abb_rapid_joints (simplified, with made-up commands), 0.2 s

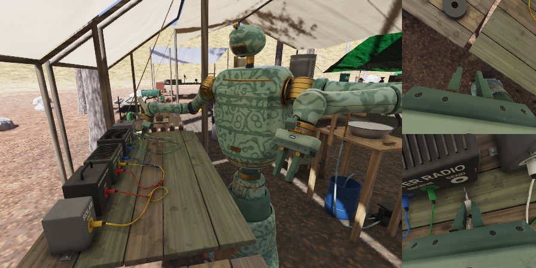R joints -33 50 46 108 80 -91 53, 303 -626 60, 32 -22 -92, -60 -80 -1, 13. L joints 119 86 -116 137 97 -80 63, 396 325 177, 39 -10 -92, -25 -97 0, 31. Torso joints 339. Base. Camera 919 510 447, -69 -67 -29, -70 72 -1
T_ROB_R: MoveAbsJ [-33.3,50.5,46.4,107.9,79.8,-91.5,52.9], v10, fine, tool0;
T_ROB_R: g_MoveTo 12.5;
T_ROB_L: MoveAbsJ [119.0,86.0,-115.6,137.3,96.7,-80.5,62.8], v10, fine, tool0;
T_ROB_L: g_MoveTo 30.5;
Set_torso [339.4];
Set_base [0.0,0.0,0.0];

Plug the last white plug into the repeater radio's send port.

T_ROB_R: MoveAbsJ [-30.9,52.3,43.1,105.5,78.8,-89.8,53.0], v80, fine, tool0;
T_ROB_R: g_MoveTo 0.0;
T_ROB_L: MoveAbsJ [119.0,86.1,-115.6,137.4,96.7,-80.5,62.8], v10, fine, tool0;
Set_base [-0.2,0.1,0.0];
